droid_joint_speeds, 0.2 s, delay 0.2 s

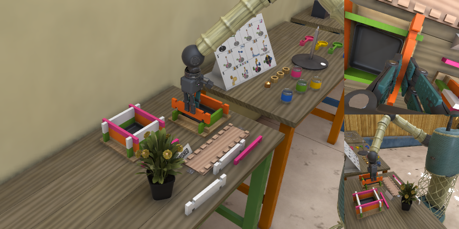R joints 124 24 28 96 -53 -48 49, 790 -202 100, -1 -1 -100, 16 99 -1, 11. Torso joints 649. Base. Camera 224 890 911, 43 -70 -57, -85 -52 0

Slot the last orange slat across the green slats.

[-0.03, -0.02, -0.02, -0.01, -0.01, 0.04, 0.01, 1.00, 0.000, 0.000, 0.000, 0.00]
